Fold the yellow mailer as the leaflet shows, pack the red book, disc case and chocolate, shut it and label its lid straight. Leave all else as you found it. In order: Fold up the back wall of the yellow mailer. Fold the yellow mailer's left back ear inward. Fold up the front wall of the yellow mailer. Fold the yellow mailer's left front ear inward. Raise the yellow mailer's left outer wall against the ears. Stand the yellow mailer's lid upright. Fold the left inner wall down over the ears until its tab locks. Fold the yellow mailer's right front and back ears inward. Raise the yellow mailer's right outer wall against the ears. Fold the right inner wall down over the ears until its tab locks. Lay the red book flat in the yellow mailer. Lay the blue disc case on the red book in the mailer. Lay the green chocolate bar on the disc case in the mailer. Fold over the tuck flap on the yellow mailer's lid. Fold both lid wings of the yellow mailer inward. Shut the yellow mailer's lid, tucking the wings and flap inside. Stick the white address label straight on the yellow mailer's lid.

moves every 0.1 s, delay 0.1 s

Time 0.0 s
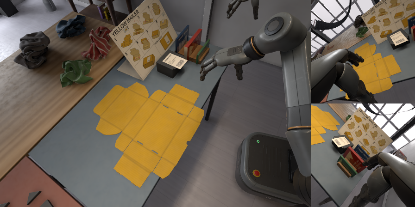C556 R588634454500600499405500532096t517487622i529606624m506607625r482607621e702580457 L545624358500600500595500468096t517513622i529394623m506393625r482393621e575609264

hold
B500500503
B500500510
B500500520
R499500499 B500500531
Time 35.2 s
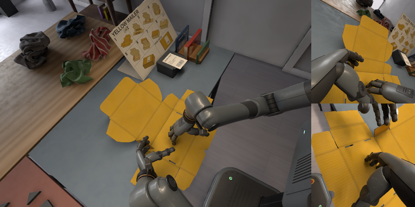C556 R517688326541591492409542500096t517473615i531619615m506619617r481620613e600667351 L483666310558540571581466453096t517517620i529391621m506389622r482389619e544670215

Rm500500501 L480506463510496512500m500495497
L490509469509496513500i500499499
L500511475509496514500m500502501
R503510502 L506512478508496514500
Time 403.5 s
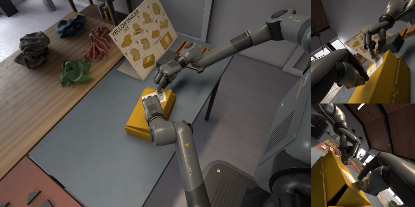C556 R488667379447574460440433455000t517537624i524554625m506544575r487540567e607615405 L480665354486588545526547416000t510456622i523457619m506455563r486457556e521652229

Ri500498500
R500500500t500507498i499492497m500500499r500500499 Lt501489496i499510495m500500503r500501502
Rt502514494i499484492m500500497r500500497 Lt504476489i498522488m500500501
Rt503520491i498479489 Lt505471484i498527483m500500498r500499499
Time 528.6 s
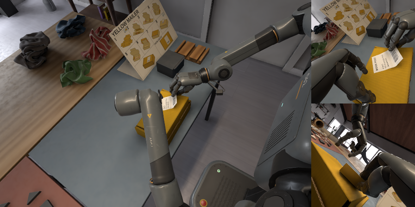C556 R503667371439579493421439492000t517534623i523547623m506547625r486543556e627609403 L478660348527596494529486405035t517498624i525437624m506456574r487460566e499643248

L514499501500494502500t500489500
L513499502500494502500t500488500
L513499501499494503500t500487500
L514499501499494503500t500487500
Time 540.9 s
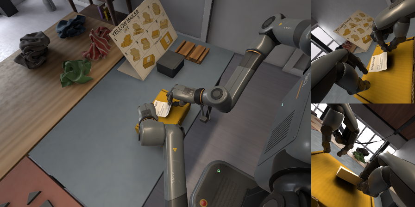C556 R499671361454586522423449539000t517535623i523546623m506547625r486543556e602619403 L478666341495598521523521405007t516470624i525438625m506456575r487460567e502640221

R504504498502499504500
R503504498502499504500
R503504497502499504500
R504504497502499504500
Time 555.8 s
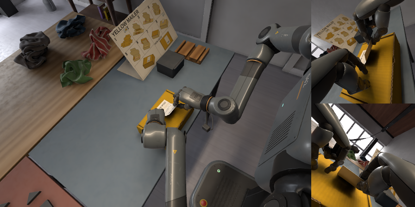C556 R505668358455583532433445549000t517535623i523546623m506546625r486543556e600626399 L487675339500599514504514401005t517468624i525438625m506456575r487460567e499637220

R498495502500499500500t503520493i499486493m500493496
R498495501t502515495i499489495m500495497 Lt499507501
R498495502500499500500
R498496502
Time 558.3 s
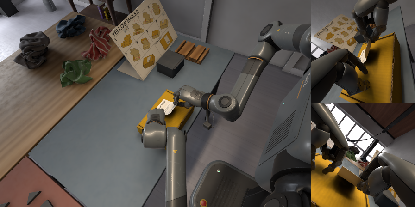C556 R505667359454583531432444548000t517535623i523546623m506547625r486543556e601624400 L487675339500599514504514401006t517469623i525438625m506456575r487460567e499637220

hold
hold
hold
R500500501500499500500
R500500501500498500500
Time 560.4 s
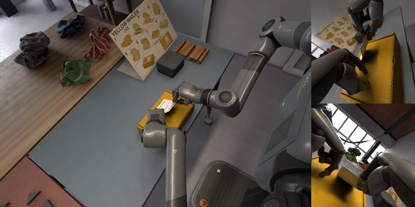C556 R504663360453583530430444545000t517535623i523546623m506547625r486543556e602621402 L487675339500599514504514401006t517469623i525438625m506456575r487460567e499637220

R497494500
R497494500
R497497500
R497499499
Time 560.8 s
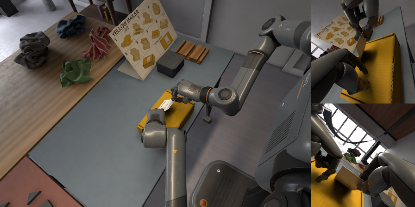C556 R503660360453583530430444545000t517535623i523546623m506547625r486543556e602620402 L487675339500599514504514401006t517469624i525438625m506456575r487460567e499637220

R497500498
R498501498
R499504499
R501507499e499500500
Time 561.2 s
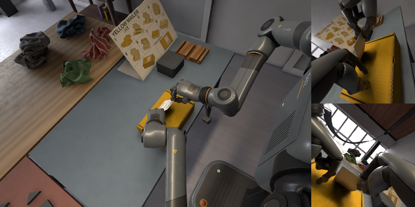C556 R502660360453583530430444545000t517535623i523546623m506547625r486543556e601621402 L487675339500599514504514401006t517469624i525438625m506456575r487460567e499637220

R502508498
R501508498 Lt499509501
R501507498
R501506499
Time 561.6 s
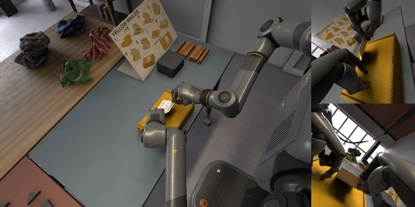C556 R503663359453583530430444545000t517535623i523546623m506547625r486543556e601621401 L487675339500599514504514401006t517469624i525438625m506456575r487460567e499637220

R501506499
R501505499
R501505499
R501505499
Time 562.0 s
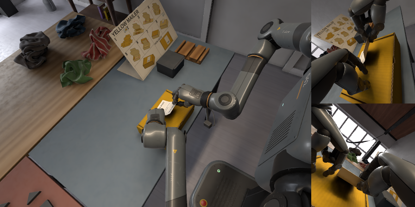C556 R504665358453583530430444545000t517535623i523546623m506547625r486543556e601622401 L487675339500599514504514401006t517470624i525438625m506456575r487460567e499637220

R500503499
hold
R499501500 Lt498508501
hold
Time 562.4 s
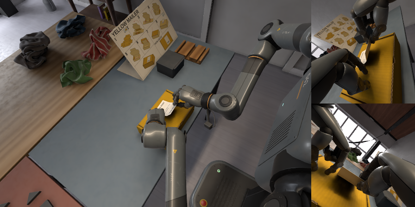C556 R504666358453583530430444545000t517535623i523546623m506547625r486543556e601623400 L487675339500599514504514401006t517470624i525438625m506456575r487460567e499637220

hold
R499500500500501500500
hold
R500501500500502500500
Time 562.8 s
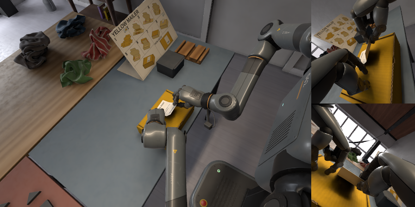C556 R504666358453583530430444545000t517535623i523546623m506547625r486543556e601623400 L487675339500599514504514401006t517470623i525438625m506456575r487460567e499637220

R500501499
R500501499500501500500
R500502499
R500503500
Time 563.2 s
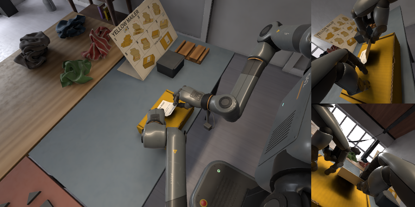C556 R505666358454583531431444547000t517535623i523546623m506547625r486543556e601624399 L487675339500599514504514401006t517469623i525438625m506456575r487460567e499637220

R499503500
R499503500
R500503499 Lt499507501
Lt499507502
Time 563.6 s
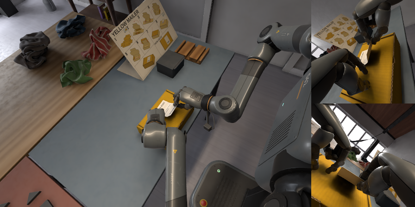C556 R505668357454583531432444547000t517535623i523546623m506547625r486543556e601625399 L487675339500599514504514401006t517469623i525438625m506456575r487460567e499637220

hold
hold
R499500500500501500500
R499500499
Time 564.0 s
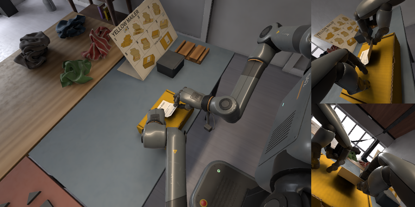C556 R505668357454583531431444547000t517535623i523546623m506547625r486543556e601625399 L487675339500599514504514401005t517469624i525438625m506456575r487460567e499637220

R499501499500502499500
R499501499
R499502499500501500500
R500503500 Lt499508501
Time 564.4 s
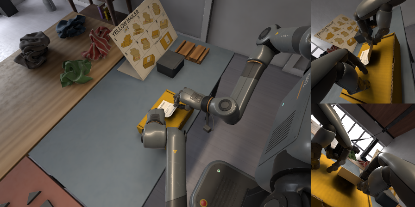C556 R505668357455583532432445548000t517535623i523546623m506547625r486543556e600626398 L487675339500599514504514401005t517469624i525438625m506456575r487460567e499637220

R500504500e498499501
R500504500
R500503499
R500503499
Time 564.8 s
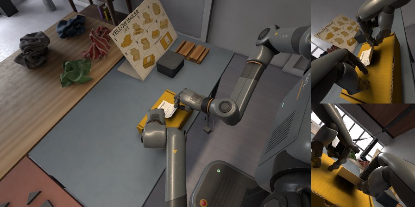C556 R505669356455583532433444549000t517535623i523546623m506547625r486543556e600627398 L487675339500599514504514401006t517469623i525438625m506456575r487460567e499637220

R500504500
R501504500
R500504499
R500505500
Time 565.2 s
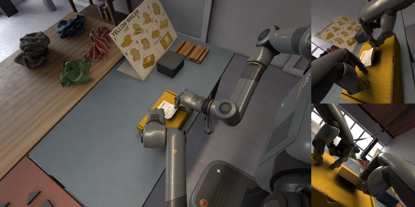C556 R506671356455583532433444549000t517535623i523546623m506547625r486543556e600627398 L487675339500599514504514401006t517469623i525438625m506456575r487460567e499637220

R500504500
R500504499
Lt498508501
R500501500
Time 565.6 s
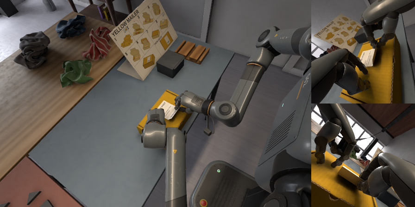C556 R506672356455583532433444549000t517535623i523546623m506547625r486543556e600628397 L487675339500599514504514401006t517469623i525438625m506456575r487460567e499637220

hold
hold
L499505499
L499503499
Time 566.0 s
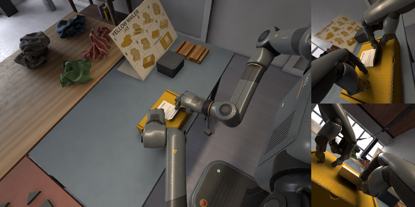C556 R506673356455583532433444549000t517535623i523546623m506547625r486543556e600628397 L487675339500599514504514401006t517469623i525438625m506456575r487460567e499637220

L499501500
L500499501
L499495503t499505501
L499492505t500502501
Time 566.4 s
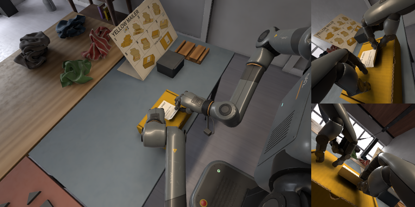C556 R506673356455583532433444549000t517535623i523546623m506547625r486543556e600628397 L487675339500599514505514401010t516474624i525438625m506456575r487460567e499637220

L498491507t501496500
L498492509t501494499
L499494514499501500500t501494499
L501498519497503500500
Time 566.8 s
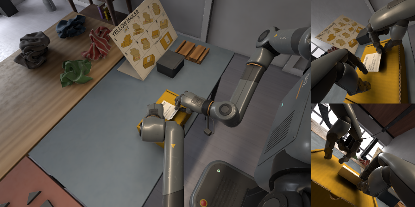C556 R506673356455583532433444549000t517535623i523546623m506547625r486543556e600628397 L486671343500599514504514401008t516472624i525438625m506456575r487460567e497637223

L500499521497503501500
L500499522497503501500
L501500521497503500500
L501500520497503500500
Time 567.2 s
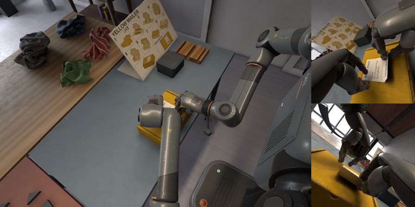C556 R506673356455583532433444549000t517535623i523546623m506547625r486543556e600628397 L486670352500600509499509400006t517470624i525438625m506456575r487460567e493637234

L500499521497503500500
L500499520497503500500
L501502514498502500500
L502505507
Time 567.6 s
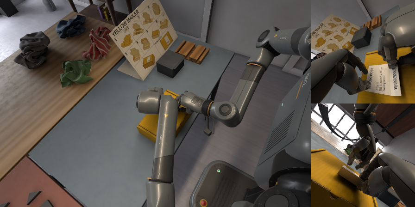C556 R506673356455583532433444549000t517535623i523546623m506547625r486543556e600628397 L486670361500600504495504400006t517470624i525438625m506456575r487460567e490635245

L503506503
L503506502
L502505502
L501505501
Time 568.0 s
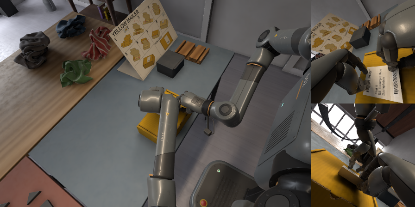C556 R506673356455583532433444549000t517535623i523546623m506547625r486543556e600628397 L487673363500600504495504400006t517470624i525438625m506456575r487460567e490636248

L500505500
L500504499
L500504499
L500504500
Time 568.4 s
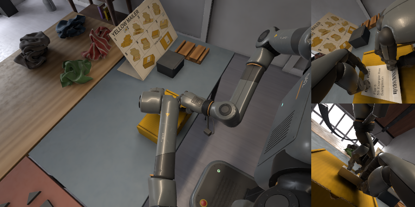C556 R506673356455583532433444549000t517535623i523546623m506547625r486543556e600628397 L487675363500600504495504400006t517470624i525438625m506456575r487460567e491636248

L500504500
hold
hold
Rt501508498i500495498m500497499
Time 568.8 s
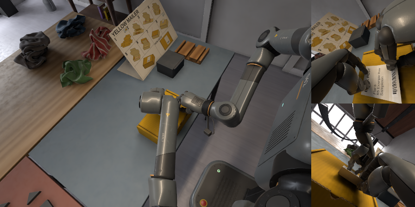C556 R506673356455583532433444549000t517535623i523546623m506547625r486543556e600628397 L487675363500600504495504400006t517470624i525438625m506456575r487460567e491636248

Rt500501500i500499500m500499500
Rt500499500i500501500m500501500
Rt500499500i500502501m500502500
Rt500498499i500504501m500503499 Lt501500500
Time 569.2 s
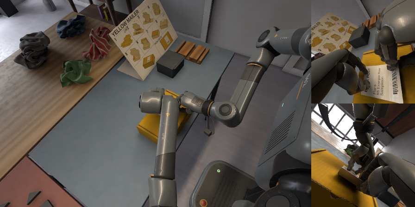C556 R506673356455583532433444549000t517532624i523546623m506548625r486543556e600628397 L487675363500600504495504400006t517470624i525438625m506456575r487460567e491636248

Rt500498499i500505501m500503499
Rt500492500i501514502m500513500r500499504
Rt500486500i502519502m500516500r500499505
Rt500486500m500515500r500499505
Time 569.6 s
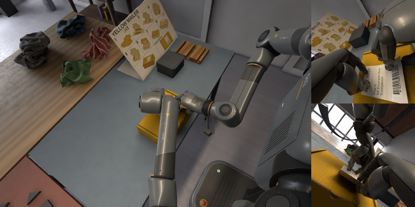C556 R506673356455583532433444549010t517528623i524553625m506556625r487542558e600628397 L487675363500600504495504400006t517470623i525438625m506456575r487460567e491636248

Rt500489500i501512500m500508500r500499505
Ri500505499r500499505
Rr500499504
hold
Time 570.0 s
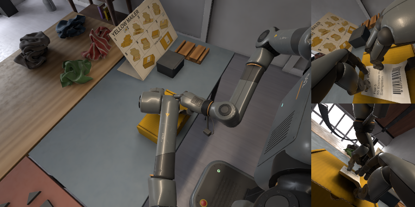C556 R506673356455583532433444549033t518517623i525567625m506567625r487541565e600628397 L487675363500600504495504400006t517470623i525438625m506456575r487460567e491636248

R499499501t499502500
Rt500507500
R498499502t500509500
R498499502t500508500
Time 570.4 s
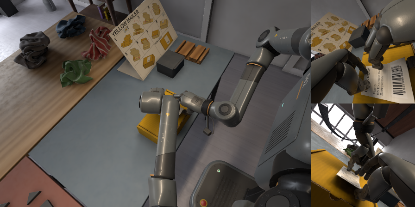C556 R506672356455583532433444549031t517519624i525567624m506567625r487541566e600628397 L487675363500600504495504400006t517470623i525438625m506456575r487460567e491636248

R498499502t500506500
hold
hold
R501500499
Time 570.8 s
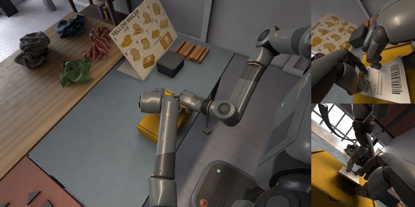C556 R505672356455583532433444549024t517526624i525567624m506567625r487541566e600628397 L487675363500600504495504400006t517470623i525438625m506456575r487460567e491636248

R503500498
R505501497
R505502497
R505502496
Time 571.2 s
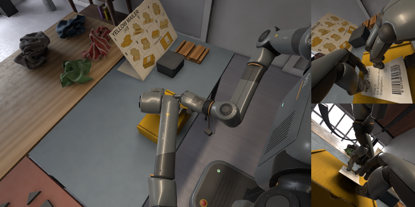C556 R507672355455583532433444549024t517526624i525567624m506567625r487541566e601628397 L487675363500600504495504400006t517470623i525438625m506456575r487460567e491636248

R506501495 Lt500499500
R507500495
R507501495e500499500
R506501496e500499500
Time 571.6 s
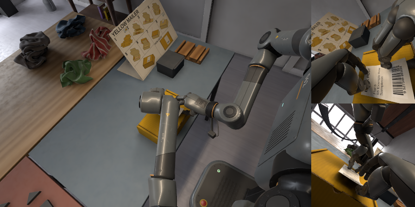C556 R510673353455583532433444549024t517526624i525567624m506567625r487541566e602629396 L487675363500600504495504400006t517469623i525438625m506456575r487460567e491636248

R506499495
R507499494
R508499495
R506499497
